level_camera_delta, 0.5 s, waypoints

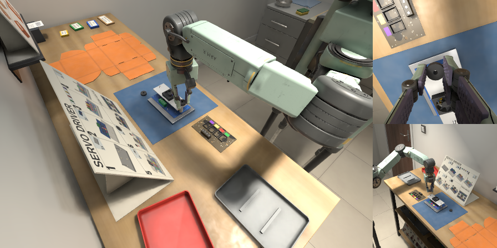R -9 457 471, 1 100 0, -94 0 -34, 23. Base. Camera 564, 1 78 62, 100 -1 0

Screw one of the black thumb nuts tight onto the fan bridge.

R495515523501500501497 B500500500
